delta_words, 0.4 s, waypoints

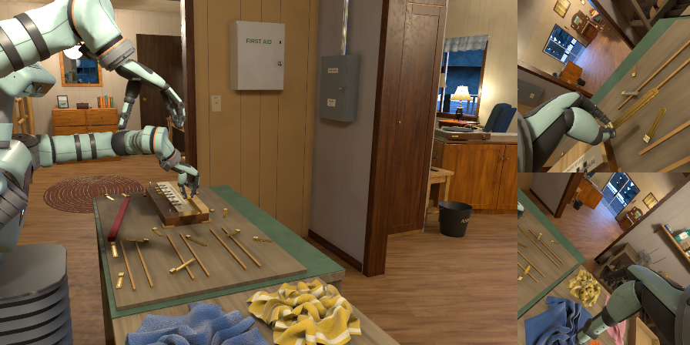R -194 85 750, -1 100 0, 92 0 40, 81, tips 13 -10 103, 18 89 104, 3 90 105. L -209 352 1203, -6 99 11, -84 1 -55, 1, tips 13 -30 105, 14 -50 105, 6 -38 53. Base. Camera 506, 0 23 97, 100 -1 0

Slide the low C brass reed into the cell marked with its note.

R right 0 tipaway 0 L left 85 up 3 away 114 tipaway 1 ccw 22 tipleft 1 close 1t502489497i501510496m500500500 B500500500
